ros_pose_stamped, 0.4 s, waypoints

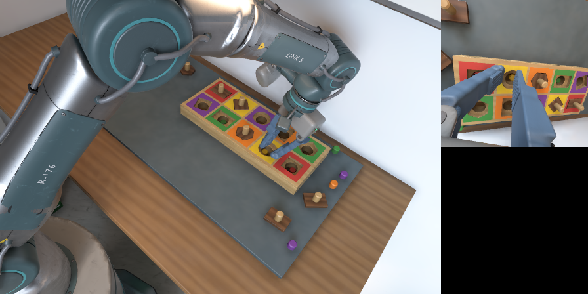R 518 -274 81, -11 23 -97, 38 91 18, 21. Base. Camera 17 -361 659, 58 24 -78, 48 -88 9
pose: {position: {x: 0.5182, y: -0.2741, z: 0.0809}, orientation: {x: -0.185, y: -0.974, z: -0.105, w: 0.075}}
gripper: {position: 0.0206}
base: {forward: 0.0000, left: 0.0000, turn_left: 0.000}

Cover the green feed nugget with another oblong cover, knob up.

pose: {position: {x: 0.4058, y: -0.3458, z: 0.0835}, orientation: {x: -0.190, y: -0.981, z: -0.025, w: 0.017}}
gripper: {position: 0.0263}
